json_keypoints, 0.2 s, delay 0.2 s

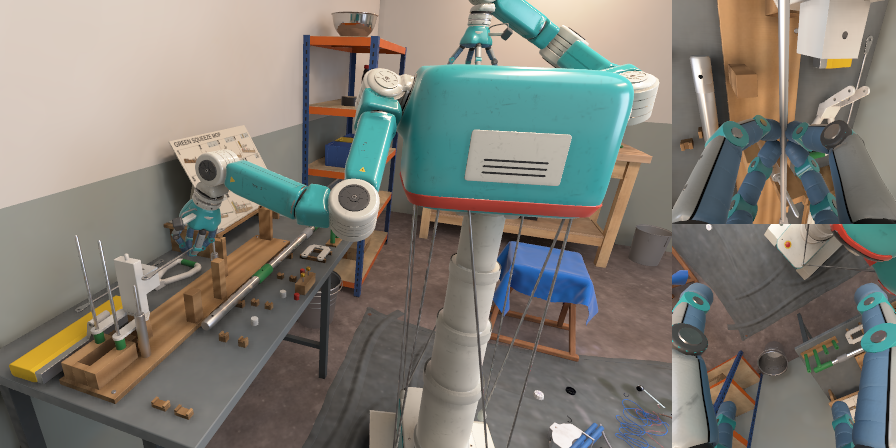R 290 23 579, 0 0 -100, 0 100 0, 126, tips 0 -73 123, 72 0 123, 0 72 123, -72 0 123. L -161 683 194, 6 40 -91, -59 75 29, 8, tips 0 10 122, 11 0 123, 0 -11 123, -10 0 123. Base. Camera -920 296 584, 93 7 -37, 9 -99 4
{"right": {"points": [290.0, 23.1, 698.9, 289.7, -49.8, 578.8, 289.6, 96.3, 579.0], "thumb": [0.0, -72.6, 123.2], "index": [72.5, 0.0, 123.2], "middle": [0.0, 72.4, 123.3], "ring": [-72.4, 0.0, 123.3]}, "left": {"points": [-168.9, 634.1, 303.2, -169.7, 693.2, 197.8, -153.2, 672.0, 189.5], "thumb": [0.0, 10.3, 122.3], "index": [11.2, 0.0, 122.6], "middle": [0.0, -11.2, 122.9], "ring": [-10.2, 0.0, 122.7]}, "base": [0.0, 0.0, 0.000]}

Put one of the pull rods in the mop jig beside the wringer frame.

{"right": {"points": [290.2, 22.6, 699.1, 289.9, -50.4, 579.1, 289.8, 95.7, 579.2], "index": [72.3, 0.0, 123.3], "middle": [0.0, 72.3, 123.3], "ring": [-72.3, 0.0, 123.3]}, "left": {"points": [-171.9, 657.7, 316.0, -170.4, 715.2, 210.2, -158.5, 700.3, 204.2], "thumb": [0.0, 5.7, 119.9], "index": [3.9, 0.0, 118.7], "middle": [0.0, -4.0, 119.5], "ring": [-4.1, 0.0, 119.3]}, "base": [0.0, -0.1, 0.000]}
